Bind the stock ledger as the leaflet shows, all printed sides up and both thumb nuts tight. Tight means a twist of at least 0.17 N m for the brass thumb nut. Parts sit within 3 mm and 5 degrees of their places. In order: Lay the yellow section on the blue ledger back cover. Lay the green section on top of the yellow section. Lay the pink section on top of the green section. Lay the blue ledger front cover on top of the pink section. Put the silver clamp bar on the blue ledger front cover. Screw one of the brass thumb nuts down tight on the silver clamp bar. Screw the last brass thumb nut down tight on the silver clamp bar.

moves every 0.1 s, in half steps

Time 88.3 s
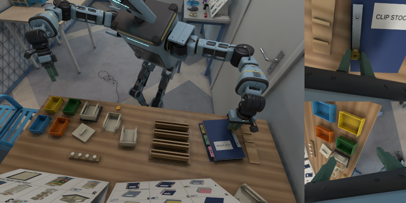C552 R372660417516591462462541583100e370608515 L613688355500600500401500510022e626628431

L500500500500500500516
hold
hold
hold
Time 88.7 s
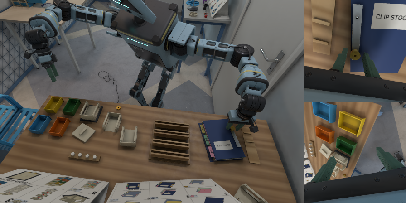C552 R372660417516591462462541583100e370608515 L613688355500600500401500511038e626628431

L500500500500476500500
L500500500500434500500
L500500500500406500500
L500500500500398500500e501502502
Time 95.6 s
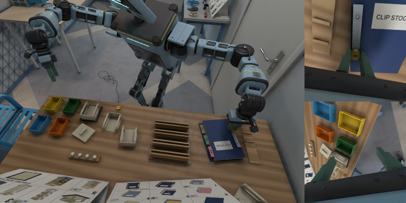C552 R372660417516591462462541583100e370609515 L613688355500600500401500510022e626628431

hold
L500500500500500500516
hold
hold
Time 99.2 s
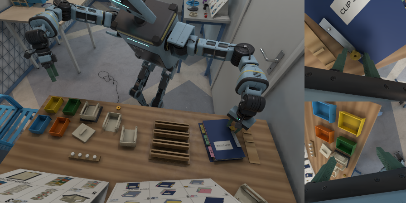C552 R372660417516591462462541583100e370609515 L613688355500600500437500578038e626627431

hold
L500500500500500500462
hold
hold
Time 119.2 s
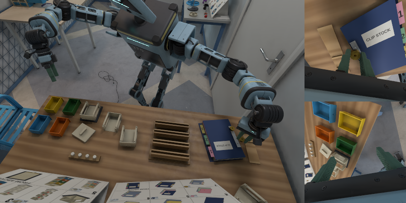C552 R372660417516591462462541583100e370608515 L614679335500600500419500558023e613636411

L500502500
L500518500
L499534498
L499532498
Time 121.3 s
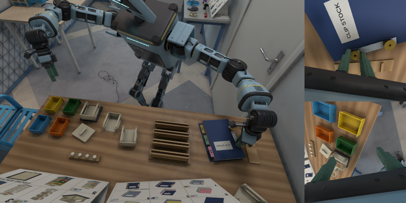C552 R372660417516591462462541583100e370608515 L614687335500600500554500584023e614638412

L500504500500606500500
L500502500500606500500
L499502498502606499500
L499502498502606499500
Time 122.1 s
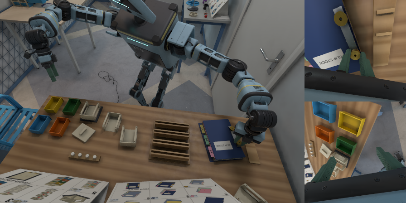C552 R372660417516591462462541583100e370608515 L614688335500600500583500444022e614638412

L500502500500606500500
L500502500500604500500
L500502500502604499500
L500502500502606499500
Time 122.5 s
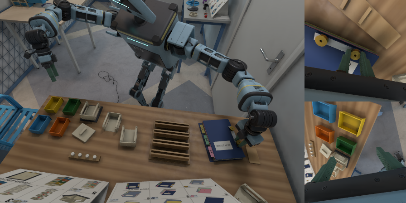C552 R372660417516591462462541583100e370608515 L614688335500600500518500402022e614638412

L499502498500606500500
Re500502500 L499502498500604500500e499494498
L500502500502604499500
L500502500502606499500
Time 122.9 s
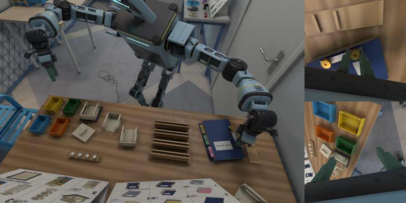C552 R372660417516591462462541583100e370608515 L614688335500600499442500418022e614637412

L500502500502606499500
L499500498502604499500
L499500498502598499500
L500500500500562500500
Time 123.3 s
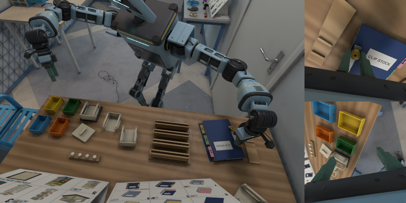C552 R372660417516591462462541583100e370609515 L614688335500600500402500482022e614638412

hold
hold
L500500500500500500500
hold
L500500500500500500516
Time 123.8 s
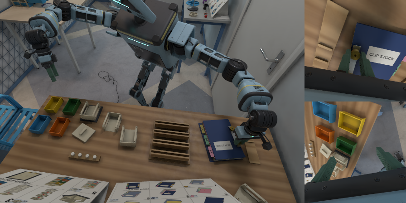C552 R372660417516591462462541583100e370609515 L614688335500600500400500492022e614637412

hold
hold
hold
L500500500500492500500
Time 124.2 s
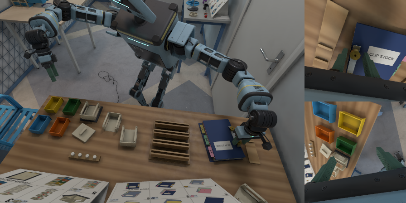C552 R372660417516591462462541583100e370609515 L614688335500600500400500491038e614637412

L500502500500456500500
L499502498500418500500
L499500498500400500500
L500500500500398500500
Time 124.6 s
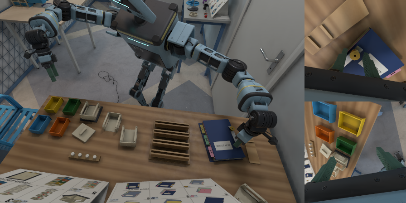C552 R372660417516591462462541583100e370609515 L614688334500600500423500436038e614638412

L500500500500398500500
L500500500500396500500
L500500500500396500500
L500500500500396500500
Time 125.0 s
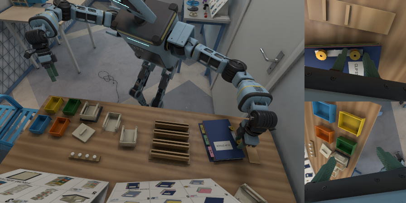C552 R372660417516591462462541583100e370609515 L614688334500600500491500400038e613638411

L500500500500396500500
L500500500499396498500
L500500500499398498500
L500500500500398500500
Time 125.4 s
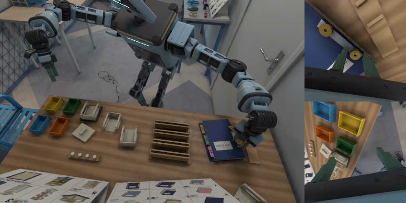C552 R372660417516591462462541583100e370609515 L614688334500600500564500423038e613638411

L500500500498396501500
L500500500500396500500
L500500500500396500500
L500500500499398498500e503494501
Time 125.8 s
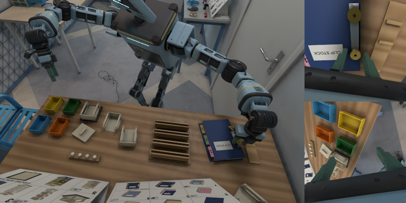C552 R372660417516591462462541583100e370609515 L614688334500600500600500492038e613638411

L500500500499398498500
L500500500500396500500
L500502500500396500500
L500500500500396500500
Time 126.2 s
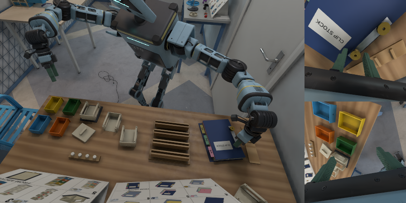C552 R372660417516591462462541583100e370608515 L614688334500600500577500564038e613638411

L500500500500396500500
L500500500500398500500
L500500500499398498500
L500500500499396498500
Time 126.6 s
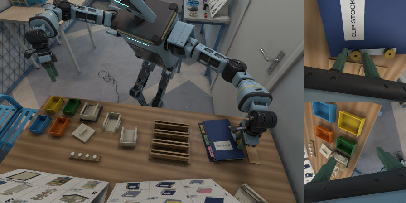C552 R372660417516591462462541583100e370608515 L614688334500600500509500600038e613638411

L500500500500396500500
L500500500500396500500
L500500500500396500500
L500500500500404500500
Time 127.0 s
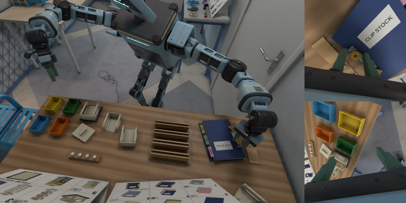C552 R372660417516591462462541583100e370608515 L614688334500600500436500577038e613638411

L500500500500440500500
hold
hold
L498500501500500500462
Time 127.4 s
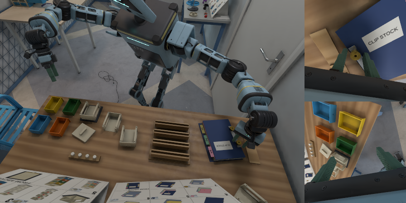C552 R372660417516591462462541583100e370608515 L614688334500600500424500564038e613638411

hold
hold
hold
L500500500500508500500
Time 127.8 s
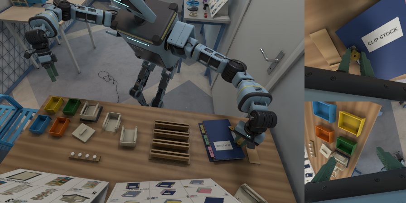C552 R372660417516591462462541583100e370608515 L614688334500600500424500565022e613638411

L500500500500544500500
L500500500500584500500
L500500500500600500500
L502500499500602500500
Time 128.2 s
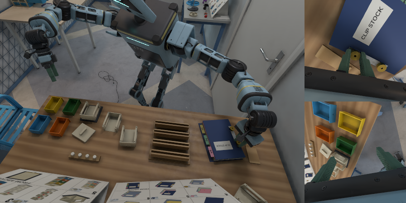C552 R372660417516591462462541583100e370608515 L614688334500600500475500597022e614638412

L502500499500604500500
L502500499500604500500e502496499
L500500500501604502500
L502500499500604500500
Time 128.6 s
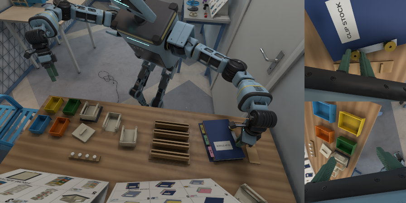C552 R372660417516591462462541583100e370608515 L614688335500600500551500586022e614638412

L502500499500604500500
L501500497502604499500
L499500498500604500500
L500500500500602500500
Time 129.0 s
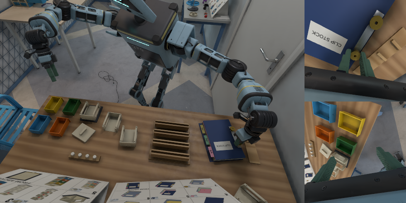C552 R372660417516591462462541583100e370608515 L614688334500600500597500525022e614638412

L500500500500602500500
L500500500500604500500
L498500501500604500500
L498500501500604500500
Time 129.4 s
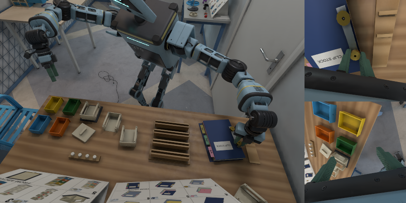C552 R372660417516591462462541583100e370608515 L614688334500600500586500449022e614638412

L498500501500604500500
L498500501500604500500
L498500501502604499500
L498500501502604499500e502496499
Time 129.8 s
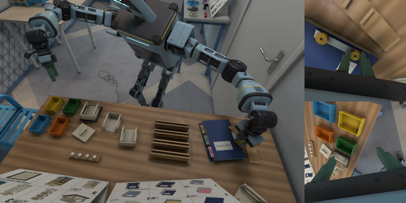C552 R372660417516591462462541583100e370608515 L614688334500600500525500403022e613638412

L498500501500604500500
L498500501501604502500
L498500501501604502500
L498500501500604500500
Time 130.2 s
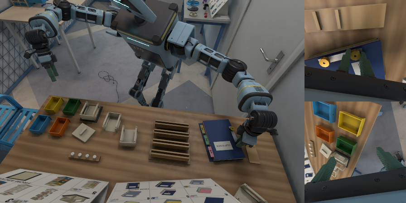C552 R372660417516591462462541583100e370608515 L614688334500600499449500414022e614638412

L499500503502604499500
L499500503502604499500
L499500503502604499500
L499500503502596499500
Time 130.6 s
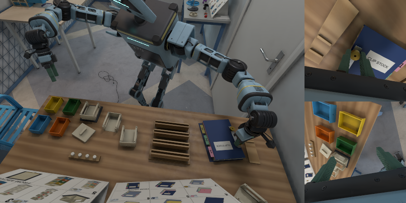C552 R372660417516591462462541583100e370608515 L614688334500600499403500475022e614638412

L499500503502560499500
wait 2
L499500503502500499500
hold
L499500503502500499516
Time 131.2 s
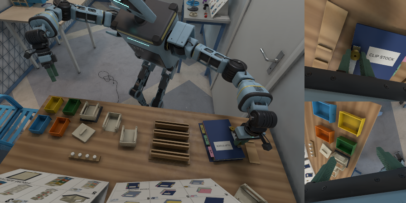C552 R372660417516591462462541583100e370608515 L614688334500600499400500493022e614638412

hold
hold
hold
L502500499500492500500
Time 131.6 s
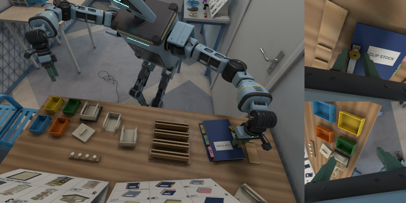C552 R372660417516591462462541583100e370608515 L614688334500600500400500493038e614638412

L500500500500456500500
L500500500500416500500
L500500500500400500500
L500500500500398500500
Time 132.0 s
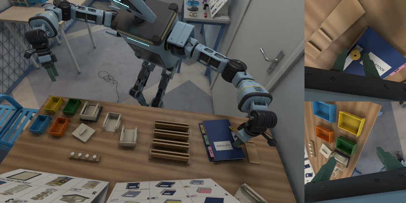C552 R372660417516591462462541583100e370608515 L614688334500600500417500444038e613638411

L500500500500396500500
L500500500500396500500
L500500500499396498500
L500500500499396498500
